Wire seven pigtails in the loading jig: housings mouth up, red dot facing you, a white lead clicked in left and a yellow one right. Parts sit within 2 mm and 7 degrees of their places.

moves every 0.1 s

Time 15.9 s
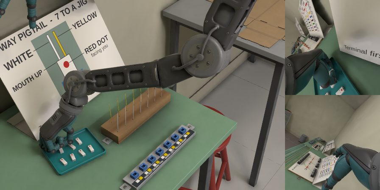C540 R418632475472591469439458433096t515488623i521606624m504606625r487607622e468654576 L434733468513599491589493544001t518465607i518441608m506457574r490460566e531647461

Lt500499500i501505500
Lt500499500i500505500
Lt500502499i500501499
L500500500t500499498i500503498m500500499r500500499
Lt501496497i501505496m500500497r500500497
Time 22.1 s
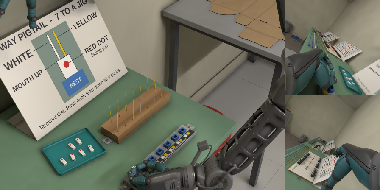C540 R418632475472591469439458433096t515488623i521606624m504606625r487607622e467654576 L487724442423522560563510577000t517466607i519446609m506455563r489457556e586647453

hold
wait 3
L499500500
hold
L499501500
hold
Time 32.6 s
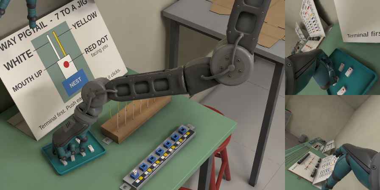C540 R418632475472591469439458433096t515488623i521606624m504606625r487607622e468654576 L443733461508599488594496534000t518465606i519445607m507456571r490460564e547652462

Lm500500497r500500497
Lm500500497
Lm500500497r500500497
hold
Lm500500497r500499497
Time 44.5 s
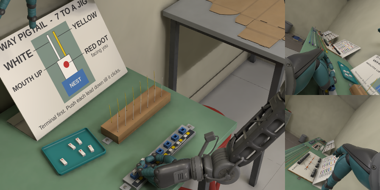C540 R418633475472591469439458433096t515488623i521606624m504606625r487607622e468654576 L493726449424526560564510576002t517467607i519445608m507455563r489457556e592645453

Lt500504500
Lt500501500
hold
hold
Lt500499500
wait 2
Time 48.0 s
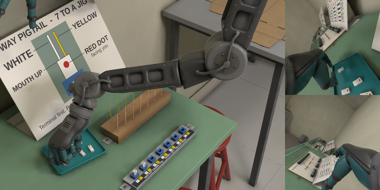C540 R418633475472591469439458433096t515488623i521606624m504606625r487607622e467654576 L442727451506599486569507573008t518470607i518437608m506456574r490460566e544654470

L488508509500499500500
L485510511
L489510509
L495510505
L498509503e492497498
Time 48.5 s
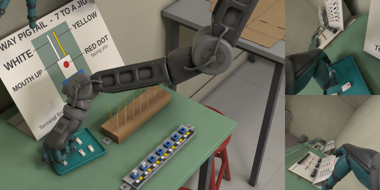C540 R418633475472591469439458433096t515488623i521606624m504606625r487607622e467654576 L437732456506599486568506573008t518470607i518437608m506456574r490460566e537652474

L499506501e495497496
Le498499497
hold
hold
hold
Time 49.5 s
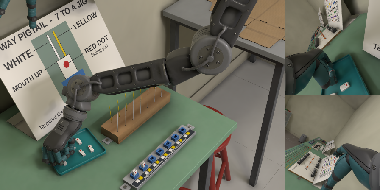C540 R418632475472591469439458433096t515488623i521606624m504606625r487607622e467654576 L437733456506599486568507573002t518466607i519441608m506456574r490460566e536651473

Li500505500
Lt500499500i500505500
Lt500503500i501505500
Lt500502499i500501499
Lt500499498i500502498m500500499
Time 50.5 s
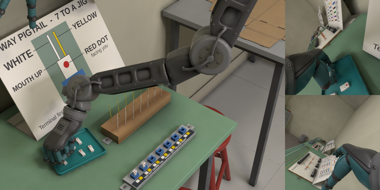C540 R418632475472591469439458433096t515488623i521606624m504606625r487607622e467654576 L437733456506599486568507573000t518466607i520446608m506456570r490460562e536651473

Lm500500497
Lm500500497r500500497
hold
L501496500500500501500t501492496m500500497r500499497
L501490500501500503500
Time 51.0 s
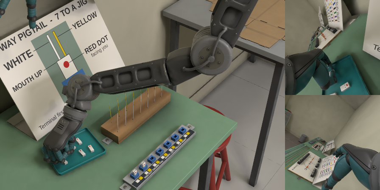C540 R418632475472591469439458433096t515488623i521606624m504606625r487607622e467654576 L437732456505599486568507573000t518466607i519446608m506456565r490459558e536652473

L502485499505501510500m500500497r500499498
L503481498508503516500
L506478497511504521500
L508475497512504523500m500499499r500498499
L517477497513505524500e554500482
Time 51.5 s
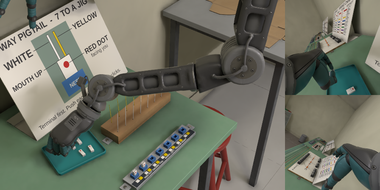C540 R418632475472591469439458433096t515488623i521606624m504606625r487607622e467654576 L439721456474597503568516571000t518466607i519446608m506455563r490458556e554655467

L528481498514506524500e559496482
L540489498516506522500e562493485
L545495498517506521500e559490491
L549499499519506520500
L550500499520505520500
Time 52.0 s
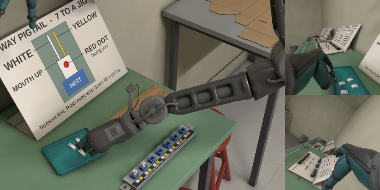C540 R418632475472591469439458433096t515488623i521606624m504606625r487607622e467654576 L458716456444576534569520570000t518466607i519446608m506455563r490457556e583651460

L551501498521504519500
L551502499521503518500
L550503498522501518500
L549503499522500518500
L546505500521499517500
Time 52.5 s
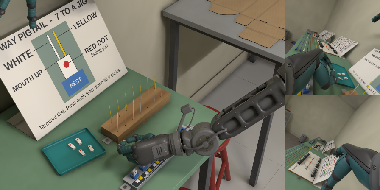C540 R418633475472591469439458433096t515488623i521606624m504606625r487607622e467654576 L483715456428538557566514574000t518466607i519446608m506455563r490457556e599646464

L542507500518498514500
L534511501512498509500
L526514501
L520516501
L516516501
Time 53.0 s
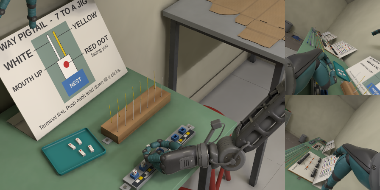C540 R418632475472591469439458433096t515488623i521606624m504606625r487607622e467654576 L497721456423522560563510577000t518466607i519446608m506455563r490457556e601646467

L510511501
hold
hold
hold
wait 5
L500502498
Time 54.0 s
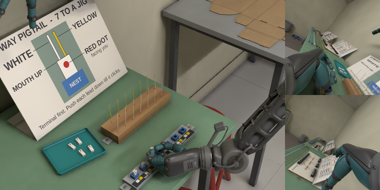C540 R418632475472591469439458433096t515488623i521606624m504606625r487607622e467654576 L499723456424522560564510577000t518466607i519446608m506455563r490457556e600646467

L501503497
L501503497
L500503498
L499503498
L498502499
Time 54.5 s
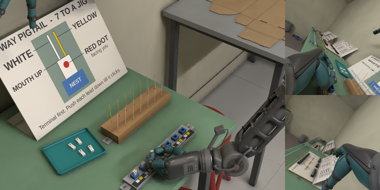C540 R418632475472591469439458433096t515488623i521606624m504606625r487607622e467654576 L499724455424522560563510577000t518466607i519446608m506455563r490457556e598647467

L497501500
L497501500
L498501500
hold
hold
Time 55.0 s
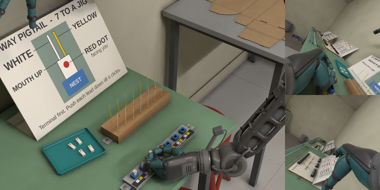C540 R418632475472591469439458433096t515488623i521606624m504606625r487607622e467654576 L498725455424522560564510577000t518466607i519446608m506455563r490457556e597647467

hold
hold
L500501500
L499501500
hold
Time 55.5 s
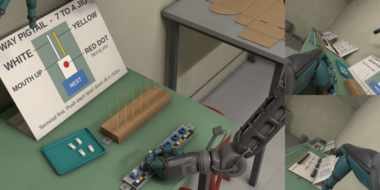C540 R418632475472591469439458433096t515488623i521606624m504606625r487607622e467654576 L498725455424522560563510577000t518466607i519446608m506455563r490457556e597647467

hold
hold
hold
hold
L501500501
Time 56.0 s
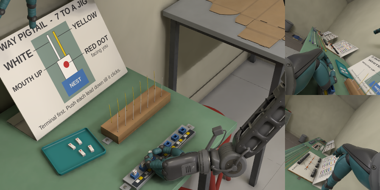C540 R418633475472591469439458433096t515488623i521606624m504606625r487607622e467654576 L498725455424522560563510577000t518466607i519446608m506455563r490457556e597647467

L502500502
hold
hold
L500501500
Li501506497
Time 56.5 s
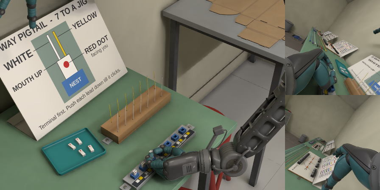C540 R418632475472591469439458433096t515488623i521606624m504606625r487607622e467654576 L498725456424522560563510577000t518466607i519446608m506455563r490457556e597647467

L500501500499500499500
L500501500497500497500
L500501499
hold
L501500499
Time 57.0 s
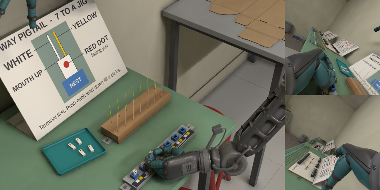C540 R418632475472591469439458433096t515488623i521606624m504606625r487607622e467654576 L498725455424526560564510576000t518466607i519446608m506455563r490457556e598647467

L501500499
hold
hold
hold
Lt500496498i501503498
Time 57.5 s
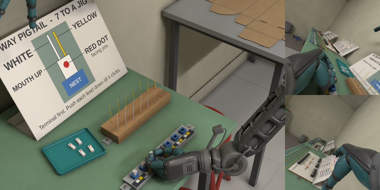C540 R418632475472591469439458433096t515488623i521606624m504606625r487607622e467654576 L499725455424526560564510576000t518466607i519446608m506455563r490457556e598647467

L500501500t500499500i500501500
Lt500502500i500498500
Lt500505500i499496500
Lt500504500
Lt500501500i499496500m500500501
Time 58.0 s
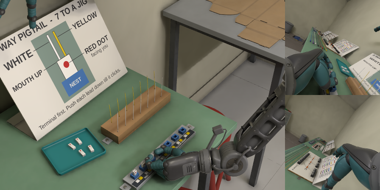C540 R418632475472591469439458433096t515488623i521606624m504606625r487607622e467654576 L499726455424526560564510576006t518469607i518442609m506455563r490457556e598647467

Lt500498500i500497500m500501505r500502504
Lm500502507r500501505
Lm500501505r500501505
Lm500500503r500501503
Lr500501502
hold
Lr500500501
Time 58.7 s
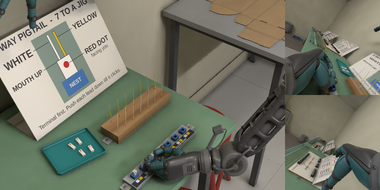C540 R418632475472591469439458433096t515488623i521606624m504606625r487607622e467654576 L499726455424526560564510576005t518467607i518439609m506456570r490459562e598647467

L500498500t500502500i500497500m500500501r500500502
L500490500498501499500i499498499m500500502r500500503
L498482500494503497500m500500503r500501504e518489497
L494475501488506493500m500500503r500501502e524484493
L486474504482507489500e523482488
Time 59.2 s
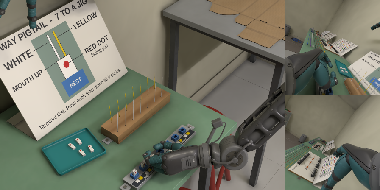C540 R418633475472591469439458433096t515488623i521606624m504606625r487607622e467654576 L498720456428534560567514573007t518469607i518437608m506457572r490460566e604643465

L474481507479507487500m500500502e512488486
L464491511478505486500e498497487
L458498514478503485500e487504487
L456500515478502484500
L456501514478501483500
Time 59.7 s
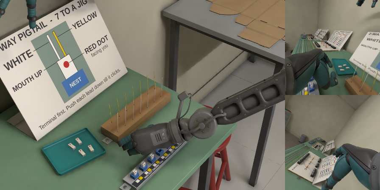C540 R418632475472591469439458433096t515488623i521606624m504606625r487607622e468654576 L481717461446571545577521560008t518469607i518437608m506457574r490460566e602642458

L455501514478500482500e462511478
L456501515479500481500
L457502514480499481500
L460507513481499479500
L464511514483499478500
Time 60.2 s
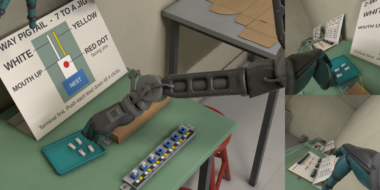C540 R418633475472591469439458433096t515488623i521606624m504606625r487607622e468654576 L460719467472595514583517554008t518469607i518437608m506457574r490460566e578649453

L469515511484500477500
L475517509485500478500
L482515506487500481500
L488511505491500486500
L495506502495500492500
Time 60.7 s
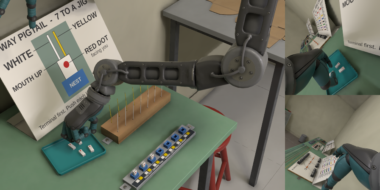C540 R418632475472591469439458433096t515488623i521606624m504606625r487607622e468654576 L450726470505599490586501552008t518469607i518437608m506457574r490460566e553653462

hold
L501501499
hold
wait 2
L500500500
hold
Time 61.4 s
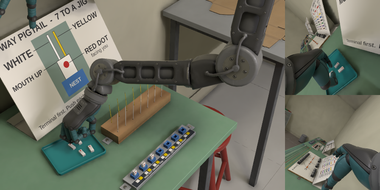C540 R418632475472591469439458433096t515488623i521606624m504606625r487607622e468654576 L450727470508599488586500552008t518469607i518437608m506457574r490460566e551653462

hold
L495504507
L491508513
L488511515500499500500e484500510
L491511512
L495510506
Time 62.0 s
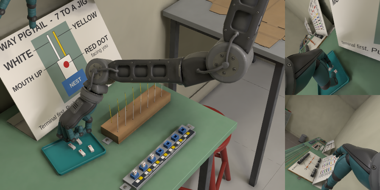C540 R418633475472591469439458433096t515488623i521606624m504606625r487607622e467654576 L446731475508599488585500553008t518469607i518437608m506457574r490460566e546653466

L498509503
L500506501
hold
hold
L500500500
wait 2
Lt500495500i501505500
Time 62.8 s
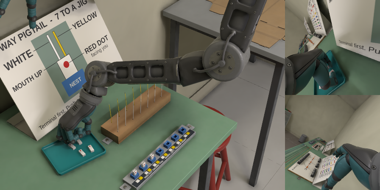C540 R418632475472591469439458433096t515488623i521606624m504606625r487607622e467654576 L446733476508599488585500553008t518469607i518437608m506457574r490460566e544653468

hold
Li501505500
Li500505500
Li500505500
Lt499504500i500505500
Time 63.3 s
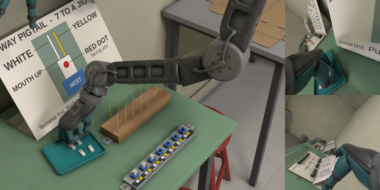C540 R418632475472591469439458433096t515488623i521606624m504606625r487607622e467654576 L446733476508599488585500553000t518465607i518444608m506457574r490460566e544653468

Lt499501499i500501499
Lt500498498i500502498m500500499r500500499
Lt501493497i501505497m500500497r500500497
Lt501493497i501506497
Lm500500497r500500497
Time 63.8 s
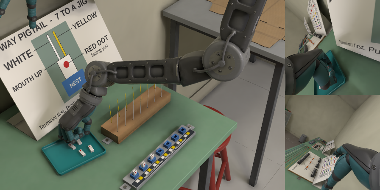C540 R418632475472591469439458433096t515488623i521606624m504606625r487607622e467654576 L446733476508599488585500553000t517466607i519445608m506457572r490460563e544653468

Lm500500497r500500497
Lm500500497
Lm500500497r500500497
hold
Lm500500497r500499497
